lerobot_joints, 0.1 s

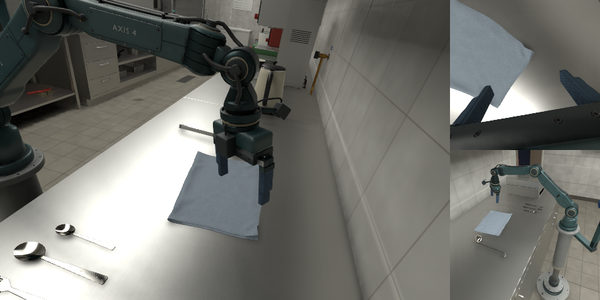R joints 43 45 58 0 68 128, 456 -432 144, 12 -12 -99, 13 -98 13, 110. Camera 216 -717 433, 48 71 -51, 86 -49 12
{"j1.pos": 43.4, "j2.pos": 44.9, "j3.pos": 57.6, "j4.pos": 0.2, "j5.pos": 67.8, "j6.pos": 128.3, "grip.pos": 100}

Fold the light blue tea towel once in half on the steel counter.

{"j1.pos": 43.3, "j2.pos": 44.0, "j3.pos": 58.0, "j4.pos": 0.2, "j5.pos": 69.0, "j6.pos": 128.4, "grip.pos": 100}
